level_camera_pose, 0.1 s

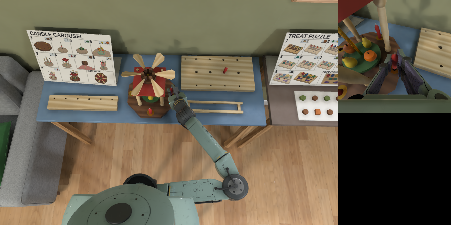R 10 1152 532, -26 58 77, 95 0 32, 12. Base. Camera 1236, 0 94 33, 100 0 0
R502788383474558577595500532012 B500500500

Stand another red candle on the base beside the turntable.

R502790383474558577595500532007
